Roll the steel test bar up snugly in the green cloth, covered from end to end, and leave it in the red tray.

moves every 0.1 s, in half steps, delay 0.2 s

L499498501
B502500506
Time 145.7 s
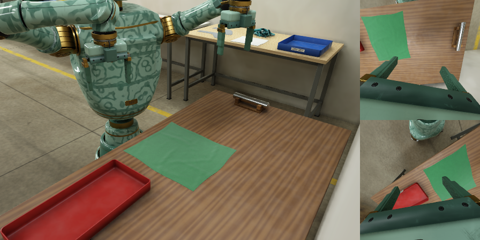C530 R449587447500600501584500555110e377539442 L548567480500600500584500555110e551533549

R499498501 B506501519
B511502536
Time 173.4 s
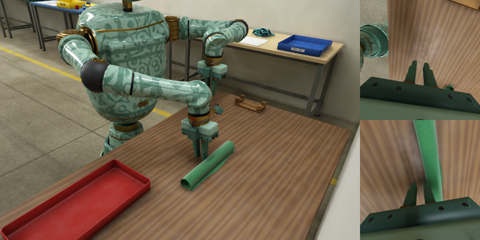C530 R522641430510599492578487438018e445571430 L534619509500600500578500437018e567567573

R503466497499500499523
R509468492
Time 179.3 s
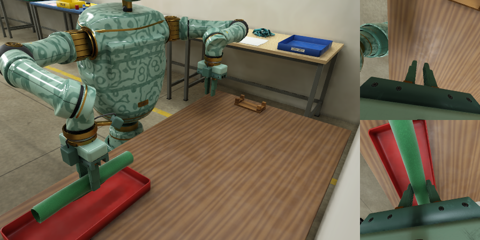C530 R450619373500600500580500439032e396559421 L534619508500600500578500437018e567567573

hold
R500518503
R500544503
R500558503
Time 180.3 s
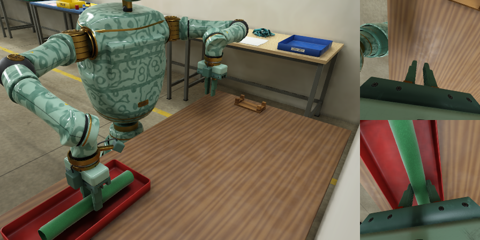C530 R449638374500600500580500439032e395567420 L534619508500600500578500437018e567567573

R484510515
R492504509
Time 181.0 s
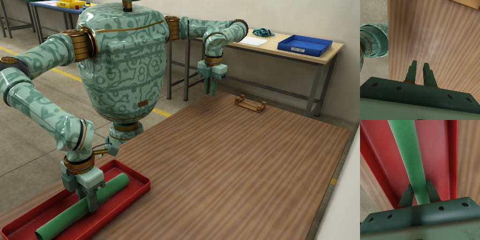C530 R445642377500600500579500439032e389569421 L534619509500600500578500437018e567567573

hold
hold
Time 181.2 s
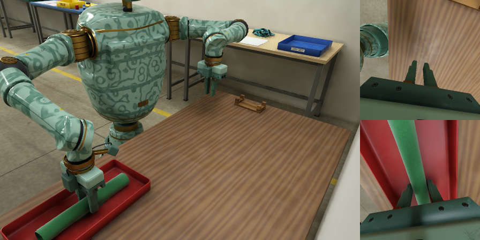C530 R445642377501600500579499439053e389569421 L534619509500600500578500437018e567567573

R499488501
R499464501
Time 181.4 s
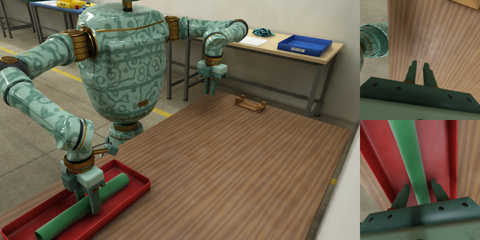C530 R445642378500600500579499439055e389569421 L534619509500600500578500437018e567567573

R496438504
R493420507
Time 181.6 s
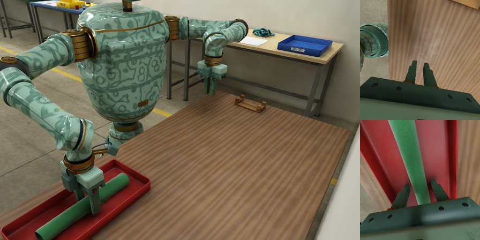C530 R444641377500600500579500439055e389569421 L534619509500600500578500437018e567567573

R482412513501500501516
R472414522
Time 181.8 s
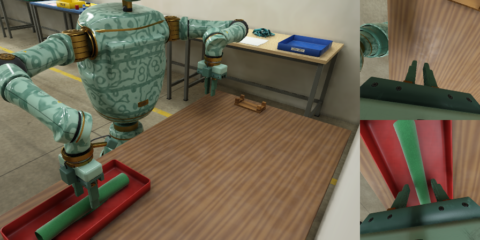C530 R444635378500600500580499439055e388566422 L534619509500600500578500437018e567567573

R467426526500500500519
R469440525
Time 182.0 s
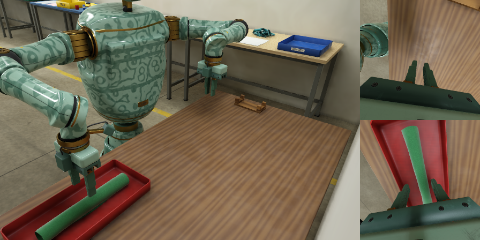C530 R443626379500600500580500439061e385563423 L534619509500600500578500437018e567567573

R479460519501500501500
R491482508
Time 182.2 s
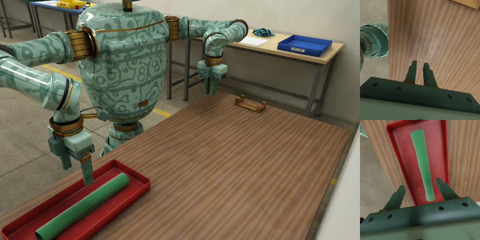C530 R439617382501600499580499439080e380561424 L534619509500600500578500437018e567567573

hold
R499500501
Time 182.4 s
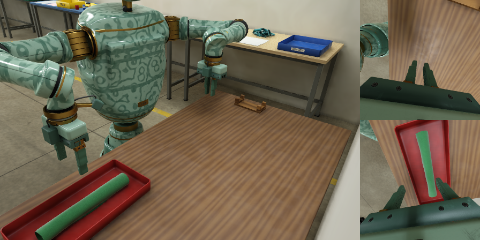C530 R437613384500600499580499439080e378560426 L534619509500600500578500437018e567567573

hold
hold
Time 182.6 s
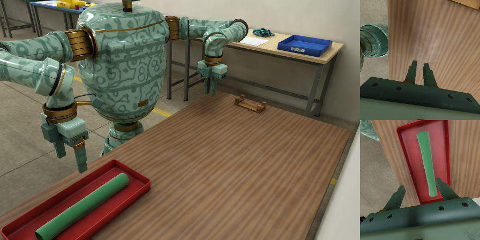C530 R437612384500600500580500439080e378560426 L534619509500600500578500437018e567567573

hold
hold
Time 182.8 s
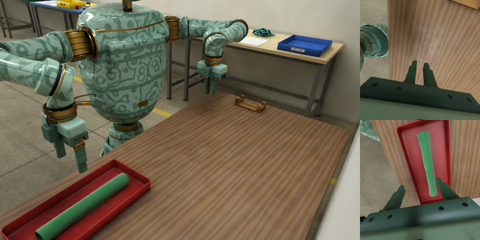C530 R437612384500600500580500439080e378560426 L534619509500600500578500437018e567567573

hold
hold
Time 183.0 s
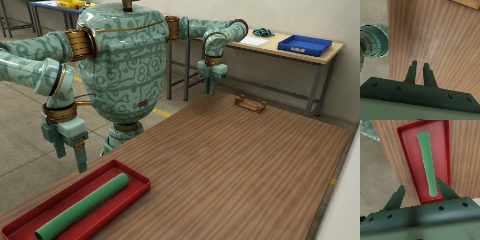C530 R437612384500600500580500439080e377560426 L534619509500600500578500437018e567567573

hold
hold
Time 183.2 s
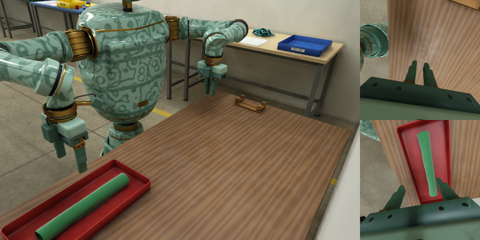C530 R437612384500600500580500439080e378560426 L534619509500600500578500437018e567567573

hold
hold
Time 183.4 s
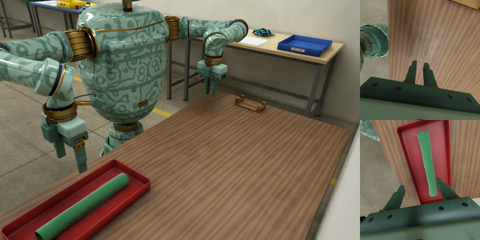C530 R437612384500600500580500439080e378560426 L534619509500600500578500437018e567567573

done
